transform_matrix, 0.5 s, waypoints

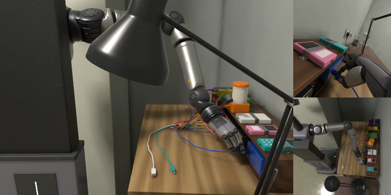R -171 -618 50, -15 -52 -84, -98 -1 18, 0, tips 15 31 103, 13 50 106, 6 38 53, -8 36 47. Base. Camera -808 -350 392, 96 1 -28, 0 -100 -1
matrix: 0.106 -0.983 -0.150 -0.171 -0.852 -0.011 -0.524 -0.618 0.513 0.184 -0.838 0.050; gripper: 0.000; thumb: 0.015 0.031 0.103; index: 0.013 0.050 0.106; middle: 0.006 0.038 0.053; ring: -0.008 0.036 0.047
base: 0.000 0.000 0.000

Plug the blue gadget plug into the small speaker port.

matrix: 0.069 -0.993 -0.091 -0.170 -0.852 -0.012 -0.523 -0.622 0.518 0.114 -0.848 0.049; thumb: 0.020 0.062 0.085; index: 0.022 0.014 0.082
